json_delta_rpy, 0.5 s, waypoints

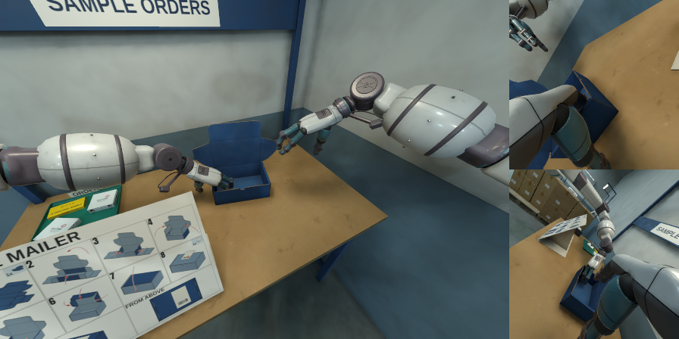R 742 -129 232, 15 26 -96, -25 94 21, 119, tips 21 -14 152, 30 124 155, 6 130 154. L 723 203 31, 34 2 -94, -8 100 0, 102, tips 21 3 153, 30 -118 155, 6 -119 154. Base. Head 3 40. Camera 225 5 569, 76 4 -64, 5 -100 0

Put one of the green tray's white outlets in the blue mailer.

{"right": {"position": {"x": -0.2, "y": -0.2, "z": 0.2}, "rotation": {"roll": -0.1, "pitch": 0.1, "yaw": -0.1}, "index": {"index_x": 0.2, "index_y": 5.2, "index_z": -2.2}, "middle": {"middle_x": 0.0, "middle_y": 0.2, "middle_z": 0.0}}, "left": {"position": {"x": -1.1, "y": -1.1, "z": 85.7}, "rotation": {"roll": -0.3, "pitch": 5.5, "yaw": 10.6}, "grip": 0.86, "thumb": {"thumb_x": 0.1, "thumb_y": -0.1, "thumb_z": 0.0}, "middle": {"middle_x": 0.1, "middle_y": -0.8, "middle_z": 0.0}}, "base": {"forward": 0.1, "left": 0.0, "turn_left": 0.0}}
